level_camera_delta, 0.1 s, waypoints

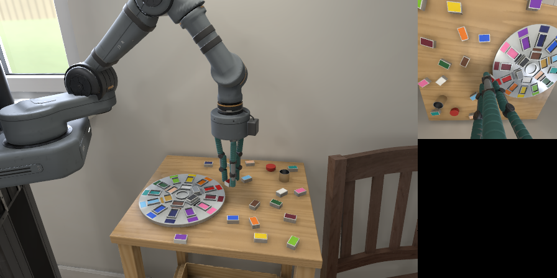R 44 435 702, 0 100 0, -80 0 -60, 23. Base. Camera 500, -2 41 91, 100 4 0

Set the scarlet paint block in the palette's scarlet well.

R451509519500525501497 B500500500
